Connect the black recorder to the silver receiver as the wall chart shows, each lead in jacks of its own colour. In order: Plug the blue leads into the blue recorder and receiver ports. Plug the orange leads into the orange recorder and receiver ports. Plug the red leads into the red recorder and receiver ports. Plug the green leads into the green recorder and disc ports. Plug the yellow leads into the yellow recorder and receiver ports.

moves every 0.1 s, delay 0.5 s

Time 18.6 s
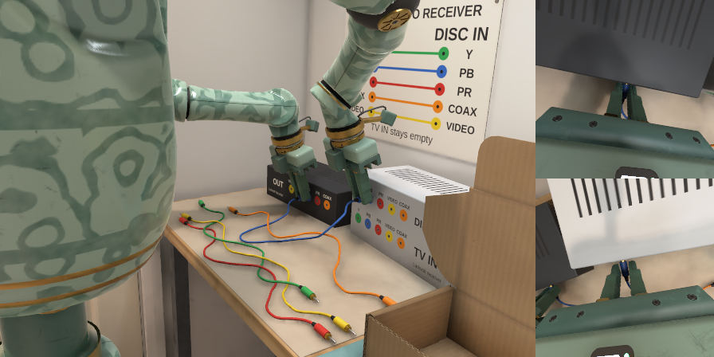C516 R549568468531594515542501409021e535480397 L524580508528595517552501415022e442516473

R495488492500505499500 L491485498500493500500
R494490486500511500504 L485484499500486500503
R496498478500518499500 L480489500500479500500
R499506472500524499500 L477494502500473500500e487510498
R499510469500527499500 L476496502500470500500
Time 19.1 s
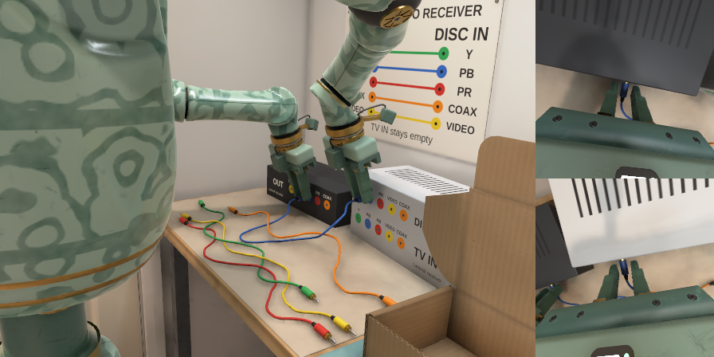C516 R548567468531594515542501409021e535479397 L523579507528595518552501415022e441517473

R499511468499528498505 L476496502500470500504
R499511468499528498500 L475496502501469500500
R498511467499528499500e505510492 L475496501501469500500
R499512466499528499500 L475496501500470500500
R500513464499528498500 L475498501500470501503
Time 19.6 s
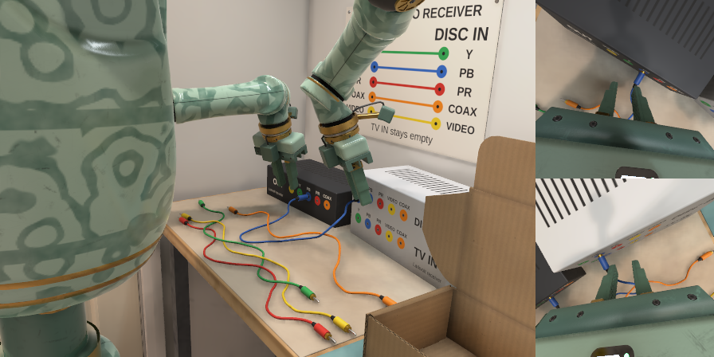C516 R547566457536593505513501401025e538475395 L514573508520594526579500439025e434522473

R501515461499528498500 L475506500500470501500
R503516458499528498500 L475513500501469500500
R504517456499527499500 L475520500501469500500
R504516458499526499500 L476523500500471501500e500505493
R502512468499521499500 L482519499500478501500e500503497
